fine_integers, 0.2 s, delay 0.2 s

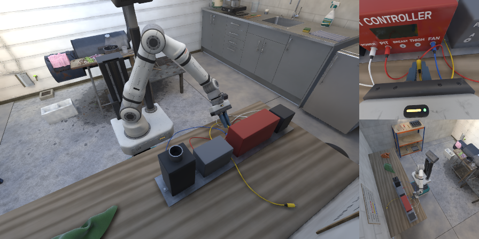R 397 409 956, 72 0 -69, 0 -100 0, 12. Base. Camera 817 -99 1596, -64 34 -69, 50 86 -4
39693,40851,95620,-28874,-60,-12322,1165,0,0,0

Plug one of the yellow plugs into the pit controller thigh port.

42433,40898,96341,-28928,-47,-12107,0,-2,3,-1
